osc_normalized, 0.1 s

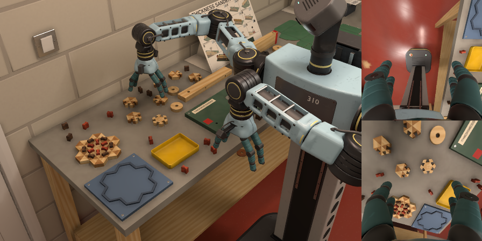R 241 -567 174, 3 1 -100, -41 91 0, 112, tips 19 -66 131, 19 66 131, -19 66 131, -19 -66 131. L 344 -51 245, 0 0 -100, 0 -100 0, 112, tips 19 66 131, 19 -66 131, -19 -66 131, -19 66 131. Base. Camera 1018 439 1001, -54 -58 -61, -71 70 -3

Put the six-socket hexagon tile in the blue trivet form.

[-0.011, -0.013, -0.016, -0.006, -0.010, 0.008, -1.00, 0.000, 0.000, 0.000, 0.000, 0.000, 0.000, 0.000, 0.000, 0.000, 0.000, 0.000, 0.000, 0.000, 0.000, 0.000, 0.000, 0.000, 0.000, -1.00, 0.000, 0.000, 0.000, 0.000, 0.000, 0.000, 0.000, 0.000, 0.000, 0.000, 0.000, 0.000, 0.000, 0.000, 0.000]
